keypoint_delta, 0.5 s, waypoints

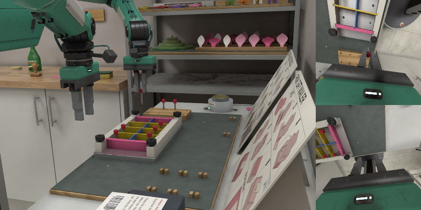R -192 232 839, 0 100 0, -31 0 -95, 40. L -71 265 1251, 0 100 0, -95 1 31, 13. Base. Camera 1231, -1 25 97, 100 4 0

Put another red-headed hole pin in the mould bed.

R499500499501500500501500500 L471510381502500497494500499 B500500500
